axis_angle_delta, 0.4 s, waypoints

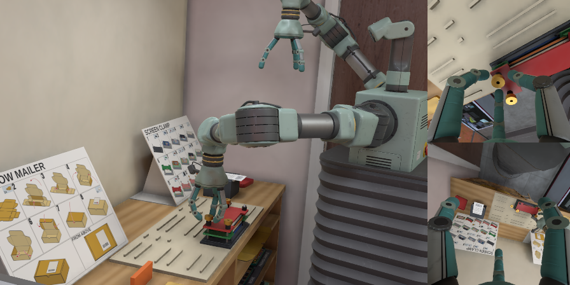R 382 2 512, 0 0 -100, 0 100 0, 142, tips 0 -82 147, 71 41 147, -71 41 147. L 412 384 92, 0 1 -100, 23 -97 -1, 39, tips 0 27 147, 24 -14 146, -24 -13 146. Base. Camera -282 1517 577, 51 -84 -20, -85 -53 6

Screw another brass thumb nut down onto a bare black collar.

right position: 0.0 0.0 0.0
left position: 0.0 0.1 0.0; rotation: 0.00 0.00 1.00 59.0; gripper: 3.9; thumb: 0.0 0.0 0.0; index: 0.0 -0.1 0.0; middle: -0.1 -0.1 0.0
base: 0.0 0.0 0.0
